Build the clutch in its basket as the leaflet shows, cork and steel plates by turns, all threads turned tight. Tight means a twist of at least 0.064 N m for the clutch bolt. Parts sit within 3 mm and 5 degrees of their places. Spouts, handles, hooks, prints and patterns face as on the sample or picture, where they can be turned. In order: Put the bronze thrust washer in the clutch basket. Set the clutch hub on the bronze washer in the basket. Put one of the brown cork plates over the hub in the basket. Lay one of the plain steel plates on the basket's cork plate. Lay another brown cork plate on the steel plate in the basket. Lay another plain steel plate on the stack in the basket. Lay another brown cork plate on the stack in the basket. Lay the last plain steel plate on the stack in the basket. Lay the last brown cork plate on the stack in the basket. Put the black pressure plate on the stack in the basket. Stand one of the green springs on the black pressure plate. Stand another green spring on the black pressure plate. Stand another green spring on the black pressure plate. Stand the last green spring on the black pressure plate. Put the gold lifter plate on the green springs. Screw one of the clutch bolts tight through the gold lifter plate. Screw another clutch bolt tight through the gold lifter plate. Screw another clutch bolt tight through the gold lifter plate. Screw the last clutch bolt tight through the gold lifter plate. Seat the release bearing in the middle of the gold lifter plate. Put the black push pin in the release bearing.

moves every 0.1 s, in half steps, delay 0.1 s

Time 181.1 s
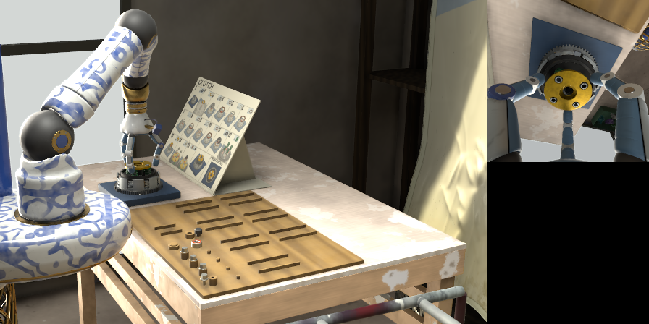C517 R428658759500600500404500473080t500452646i542524647m459524647e439556688

R501474496
R510470472500502500500
R521472444500506500500t500503500i497499500m502499500
R534482417500510500500t500508500i493496500m507496500
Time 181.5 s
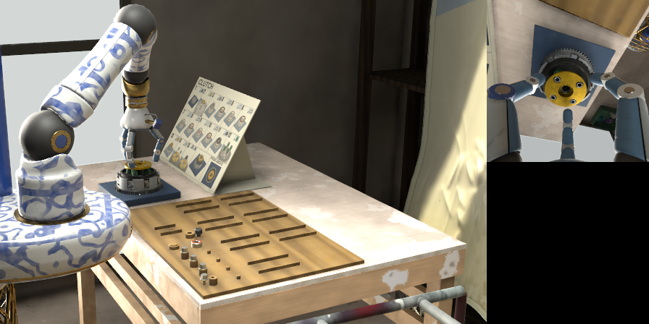C517 R429653755500600500403500474080t500452646i542524647m459524647e439553685

R539494401500510500500t500512500i489494500m510494500
R541502394498508501500t500512500i489494500m510494500
R541504392498508501500t500512500i489494500m510494500
R541506394498512501500t500512500i489494500m511494500
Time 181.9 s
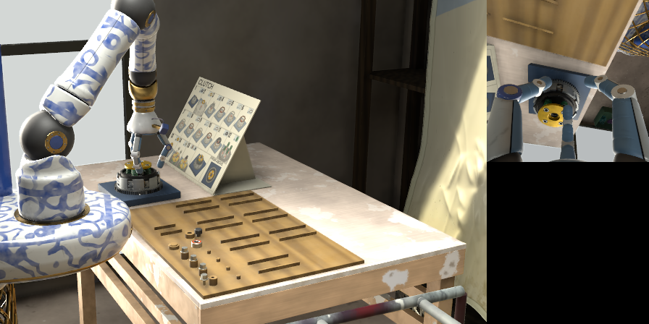C517 R437652734500600501402500481056t500465646i531518647m468518647e441542670

R541508394498514501500t500512500i489494500m511494500
R539508394498514501500t500511500i489494500m511494500
R539510394498512501500t500504499i494497498m505497498
R541510394498510501500t500513495i482490491m517490492
